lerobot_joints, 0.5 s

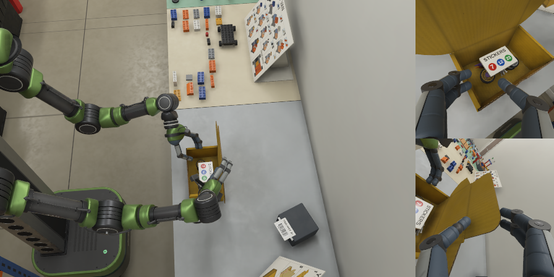R joints 4 45 66 44 -107 -39, 767 -75 1063, 43 87 -24, 48 1 88, 51, tips 0 -34 145, 12 34 146, -12 34 146. L joints 0 20 90 55 -97 54, 666 75 908, 56 -37 -74, -56 -83 -1, 46, tips 0 32 145, 12 -31 146, -12 -30 146. Torso joints 590. Base. Camera 704 -713 2419, 1 49 -87, 100 -7 -3
{"right_j1.pos": 4.5, "right_j2.pos": 45.0, "right_j3.pos": 65.9, "right_j4.pos": 44.0, "right_j5.pos": -107.2, "right_j6.pos": -39.2, "right_grip.pos": 40, "right_thumb_x.pos": 0.0, "right_thumb_y.pos": -33.7, "right_thumb_z.pos": 145.2, "right_index_x.pos": 11.5, "right_index_y.pos": 34.0, "right_index_z.pos": 146.2, "right_middle_x.pos": -11.5, "right_middle_y.pos": 33.9, "right_middle_z.pos": 146.3, "left_j1.pos": -0.4, "left_j2.pos": 19.9, "left_j3.pos": 90.1, "left_j4.pos": 55.5, "left_j5.pos": -96.9, "left_j6.pos": 54.0, "left_grip.pos": 36, "left_thumb_x.pos": 0.0, "left_thumb_y.pos": 32.1, "left_thumb_z.pos": 145.2, "left_index_x.pos": 11.5, "left_index_y.pos": -31.2, "left_index_z.pos": 146.5, "left_middle_x.pos": -11.5, "left_middle_y.pos": -30.2, "left_middle_z.pos": 145.5, "t1.pos": 589.8, "forward.pos": 0.0, "left.pos": 0.0, "turn_left.pos": 0.0}

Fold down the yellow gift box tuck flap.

{"right_j1.pos": 5.0, "right_j2.pos": 31.4, "right_j3.pos": 82.2, "right_j4.pos": 44.1, "right_j5.pos": -90.0, "right_j6.pos": -55.4, "right_grip.pos": 9, "right_thumb_x.pos": 0.0, "right_thumb_y.pos": -8.9, "right_thumb_z.pos": 138.2, "right_index_x.pos": 11.5, "right_index_y.pos": 14.7, "right_index_z.pos": 142.3, "right_middle_x.pos": -11.5, "right_middle_y.pos": 14.4, "right_middle_z.pos": 142.1, "left_j1.pos": -0.4, "left_j2.pos": 20.0, "left_j3.pos": 89.1, "left_j4.pos": 55.7, "left_j5.pos": -96.8, "left_j6.pos": 53.9, "left_grip.pos": 37, "left_thumb_x.pos": 0.0, "left_thumb_y.pos": 32.7, "left_thumb_z.pos": 145.1, "left_index_x.pos": 11.5, "left_index_y.pos": -30.9, "left_index_z.pos": 147.0, "left_middle_x.pos": -11.5, "left_middle_y.pos": -32.2, "left_middle_z.pos": 147.5, "t1.pos": 589.2, "forward.pos": -0.2, "left.pos": 0.0, "turn_left.pos": 0.0}
